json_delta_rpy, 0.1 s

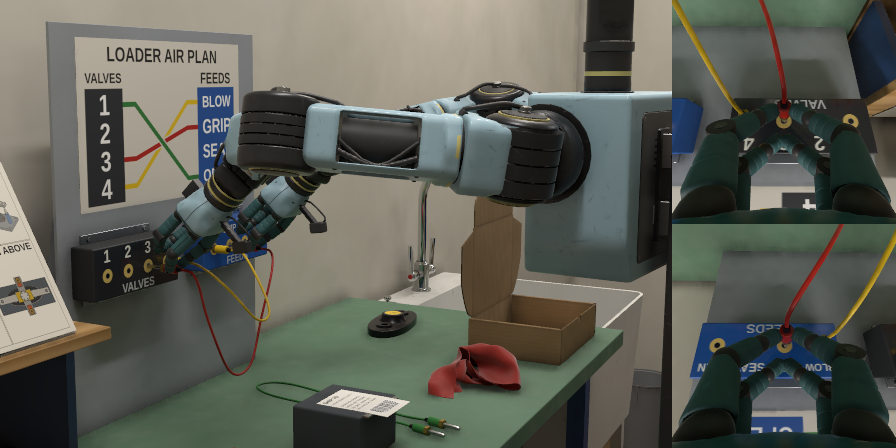R 689 -24 1170, 70 9 -71, -13 99 0, 7, tips 18 -9 130, 19 15 130, -19 5 130, -19 -6 130. L 667 199 1170, 70 8 -71, -11 99 0, 7, tips 19 12 130, 19 -12 130, -19 -7 130, -19 4 130. Base. Camera -412 1306 1444, 56 -81 -15, -82 -57 0

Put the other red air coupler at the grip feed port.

{"right": {"position": {"x": 1.3, "y": -0.3, "z": 0.1}, "grip": 0.00}, "left": {"position": {"x": 2.0, "y": -0.5, "z": 0.1}, "grip": 0.00}}
